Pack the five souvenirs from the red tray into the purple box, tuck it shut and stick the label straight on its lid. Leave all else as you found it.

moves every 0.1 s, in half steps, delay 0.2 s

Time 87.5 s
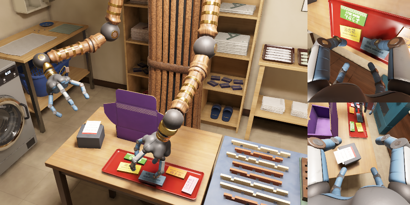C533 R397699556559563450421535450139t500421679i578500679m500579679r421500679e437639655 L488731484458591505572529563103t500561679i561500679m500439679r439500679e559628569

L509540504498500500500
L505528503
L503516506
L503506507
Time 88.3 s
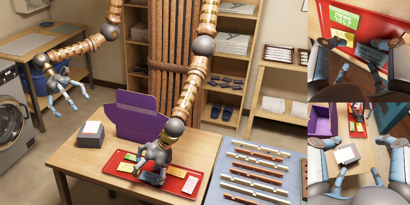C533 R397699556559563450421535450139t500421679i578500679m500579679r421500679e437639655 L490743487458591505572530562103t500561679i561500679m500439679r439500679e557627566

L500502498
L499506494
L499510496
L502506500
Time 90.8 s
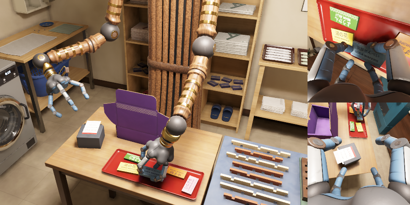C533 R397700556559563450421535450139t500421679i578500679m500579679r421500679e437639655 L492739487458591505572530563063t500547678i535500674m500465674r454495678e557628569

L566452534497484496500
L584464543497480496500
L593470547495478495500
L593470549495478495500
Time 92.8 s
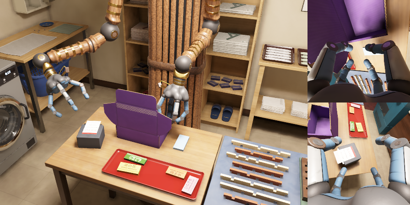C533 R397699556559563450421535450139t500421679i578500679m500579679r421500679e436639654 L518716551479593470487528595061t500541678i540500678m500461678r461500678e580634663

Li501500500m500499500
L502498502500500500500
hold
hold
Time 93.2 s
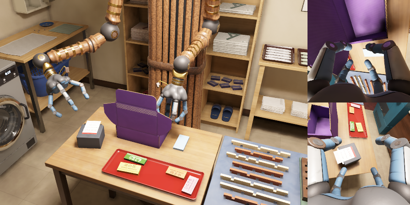C533 R397699556559563450421535450139t500421679i578500679m500579679r421500679e436639654 L517716551479593470487528595065t500542679i542500679m500458679r458500679e580634663

hold
hold
L520518488498490502500t500504500i504500500m500496500r496500500e503502495
L540538476496480503500t500510500i510500500m500490500r490500500e514504489
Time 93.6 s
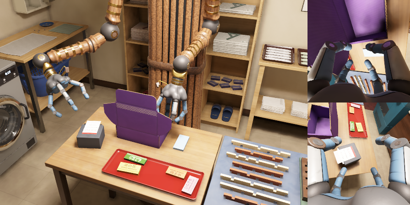C533 R396699556559563450421535450139t500421679i578500679m500579679r421500679e436639654 L517716551479593470487528595065t500542679i542500679m500458679r458500679e580634663

L551550470497472505500t500515500i515500500m500485500r485500500e508504488
L555554467495470507500t500513500i514500500m500486500r486500500
L549550470495472505500r491500500
L539540478496478503500
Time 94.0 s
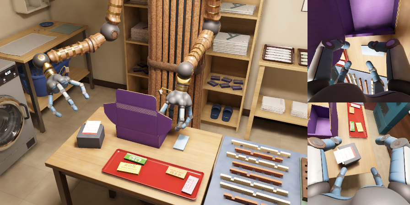C533 R397699556559563450421535450139t500421679i578500679m500579679r421500679e436639654 L527726544482592464468529590092t500556679i555500679m500445679r445500679e581634661

L524522487498486502500
L511508496
hold
hold
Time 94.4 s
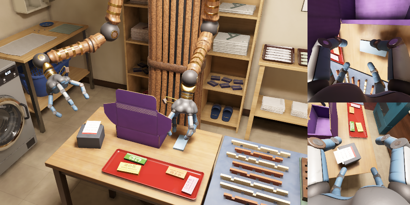C533 R397699556559563450421535450139t500421679i578500679m500579679r421500679e436639654 L532732541484591461457529586099t500559679i559500679m500441679r441500679e579635660

L502520502500498500500
L502542502500496500500
L502550502500496500500
L502546502
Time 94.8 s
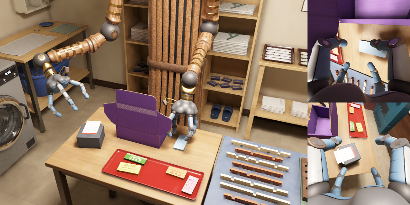C533 R397699556559563450421535450139t500421679i578500679m500579679r421500679e436639654 L532735541485591461457529585099t500559679i559500679m500441679r441500679e578635660

L502536502
L502526502
hold
L502502502
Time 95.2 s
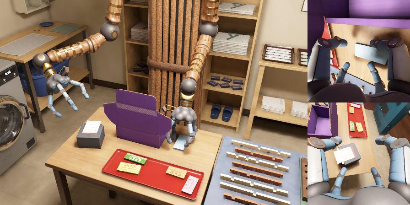C533 R397699556559563450421535450139t500421679i578500679m500579679r421500679e436639654 L532745541485591461456530585099t500559679i559500679m500441679r441500679e577637656

L502500502
hold
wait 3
L504500499
hold
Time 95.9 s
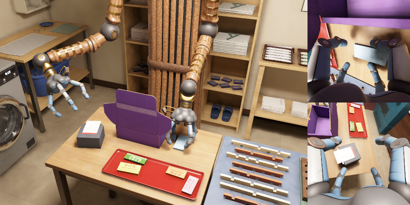C533 R397699556559563450421535450139t500421679i578500679m500579679r421500679e436639654 L532746541485591461456530585099t500559679i559500679m500441679r441500679e577637656

L502500502
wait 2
L503500504t500494500i494500500m500506500r506500500
Lt500488500i488500500m500512500r511500500
L503502506t500488500i488500500m500512500r512500500
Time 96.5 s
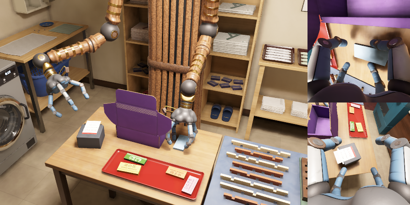C533 R397699556559563450421535450139t500421679i578500679m500579679r421500679e436639654 L532746541485591461456530585099t500559679i559500679m500441679r441500679e577637656

L503502506t500488500i488500500m500512500r512500500
L505502505t500498499i497500499m500503499r504501499
L505502505t500496497i494500497m500506497r509503496
Lt500493496i490500495m500510495r514504494
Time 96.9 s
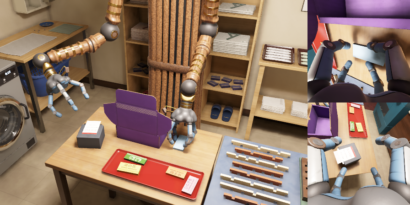C533 R397699556559563450421535450139t500421679i578500679m500579679r421500679e436639654 L532746542485591461455529585073t500547680i546500679m500454679r450497680e577636656

L503496504i491500496m500509496
L502466502t500490498i491500498m500509498r514505497
L500434502t500489497r511507497
L487416509500502502500t500491498i496500500m500504500r509503498
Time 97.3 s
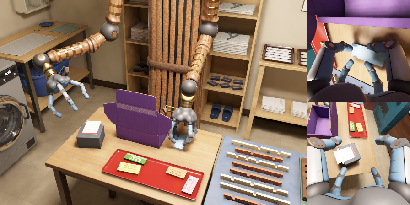C533 R397699556559563450421535450139t500421679i578500679m500579679r421500679e436639654 L533744542485591461455529585061t500545677i536500674m500464674r458497676e578636658

L473410518505504503500t500489497i497500499m500503499r510503497e518492519
L452418526507504503500i497500499m500503499e516496509
L433436533507506503500t500490497m500503500r510506498
L417460536e503502493
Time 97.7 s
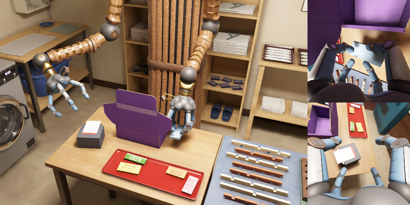C533 R397699556559563450421535450139t500421679i578500679m500579679r421500679e436639654 L529727545483591463457527586055t500543678i532500674m500468674r461494676e580634663

L407480536i500500501m500500501r507507499e501506485
L405494535498502500500t500492498i502500502m500498501r504507499e499510474
L405502535496502499500t500494498i504500502m500495501r502507499e494512471
L403504535496502499500t500495499i506500502m500494502r500507500e485512466
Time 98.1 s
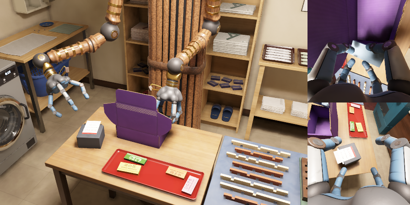C533 R396699556559563450421535450139t500421679i578500679m500579679r421500679e436639654 L507720553482592465459526587054t500543678i531500675m500469675r463493676e581635661

L405506535496502499500t500497499i506500502m500493502r498507501
L418506528t500498499i506500502m500494502r498506501
L437506522498500500500
L466502513498500500500i502500500r503504499
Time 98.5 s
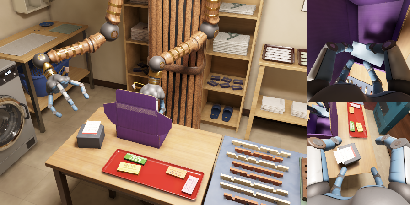C533 R396699556559563450421535450139t500421679i578500679m500579679r421500679e436639654 L489722560484591462460529587061t500543679i537500677m500463676r459495677e578637655

L489498506t500494498i497500499m500503499r506504498
L501498504t500491497i494500498m500506498r509503497
Lt500490497i492500498m500508498r510503497
Li495500498m500505498r509504497
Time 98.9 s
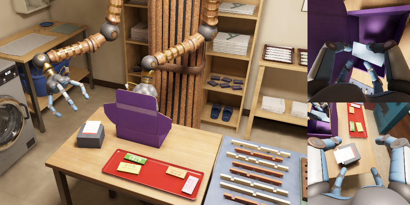C533 R396699556559563450421535450139t500421679i578500679m500579679r421500679e437639654 L482722562484591461460530586063t500544679i538500677m500462677r458496678e575638651

Lt500493497i499500499m500501499r507505498
L500506500t500496498i504500501m500496501r502506499
L500536502t500497499i507500502m500493502r500506500
L500568502500496500500t500497499
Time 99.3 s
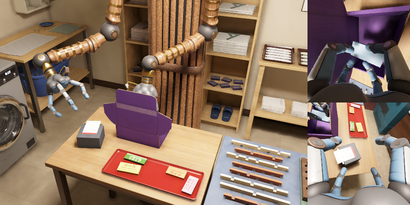C533 R397699556559563450421535450139t500421679i578500679m500579679r421500679e436639654 L481723562484591461460530587057t500543678i533500675m500467675r461494677e575638650

L500586502t500495499i501500501m500499501r503505500
L500586502500496502500t500493497i497500499m500504499r507504498
L502568502t500492497i494500498m500506498r510504497
L502544502i496500498r508504497
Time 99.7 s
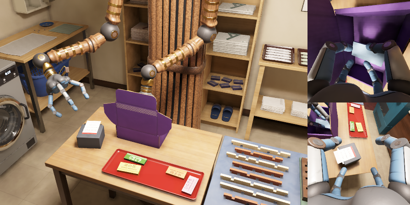C533 R396699556559563450421535451139t500421679i578500679m500579679r421500679e437639654 L481740562485591461457530585061t500543679i537500677m500463677r458496678e573640645

L503522504500500500500t500494498i499500500m500501500r506505499
L505508503i501500501m500498501r505507499
Li502500501
Lt500498500r505508499
